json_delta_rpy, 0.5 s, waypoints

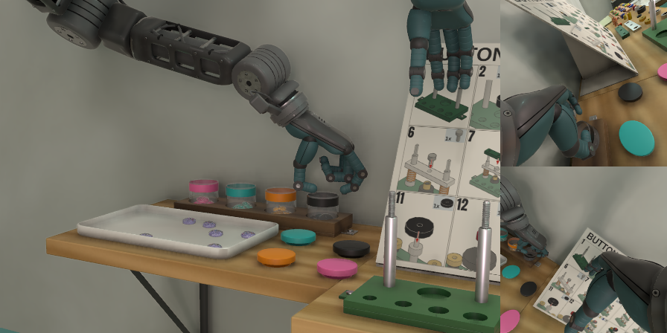R 443 -293 251, 0 0 -100, 95 30 0, 96, tips 15 -12 123, 21 106 124, 4 106 125, -13 107 122. L 506 -67 61, 5 2 -100, -67 75 -2, 21, tips 17 -22 107, 17 -72 108, 6 -43 74, -10 -40 66. Camera -366 -847 312, 66 73 -17, 74 -67 0

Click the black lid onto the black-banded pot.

{"right": {"position": {"x": 0.2, "y": 0.0, "z": 0.1}, "rotation": {"roll": 0.0, "pitch": 0.0, "yaw": 0.1}}, "left": {"position": {"x": -69.0, "y": -90.2, "z": 6.2}, "rotation": {"roll": -1.3, "pitch": 3.1, "yaw": 31.9}, "index": {"index_x": 0.0, "index_y": -0.1, "index_z": -0.1}, "middle": {"middle_x": 0.0, "middle_y": 0.0, "middle_z": 0.1}, "ring": {"ring_x": 0.0, "ring_y": -0.1, "ring_z": -0.4}}}
